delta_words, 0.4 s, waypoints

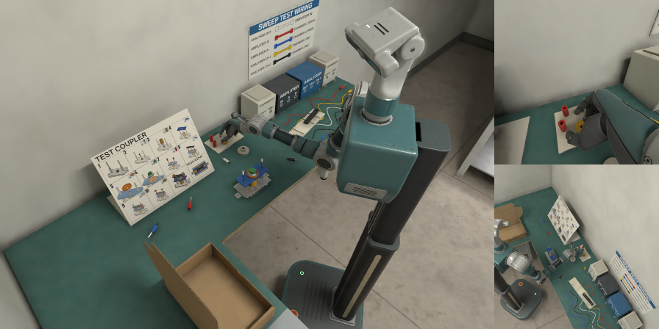R -112 1051 1178, -66 74 -13, -18 0 98, 21, tips 15 22 124, 15 72 125, 6 43 74, -10 40 66, -21 39 59. Base. Camera 1113, 0 72 69, 100 0 0

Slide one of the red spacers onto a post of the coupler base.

R left 12 down 5 near 2 tipaway 0 close 4t501504500i501495500m500500500r500500499l500500500 B500500500
